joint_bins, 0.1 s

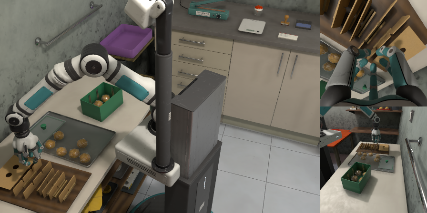R joints -41 41 89 0 50 40, 510 392 116, 0 0 -100, 100 1 0, 32, tips 0 -24 147, 23 -8 147, 14 19 147, -14 19 146, -23 -8 146. Torso joints 648. Base. Camera -548 920 1223, 45 -65 -62, -82 -57 0

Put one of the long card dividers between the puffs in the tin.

125 134 122 127 129 119 51 128 128 128 128 128 128 128 128 128 128 128 128 128 128 128 128 128 128 128
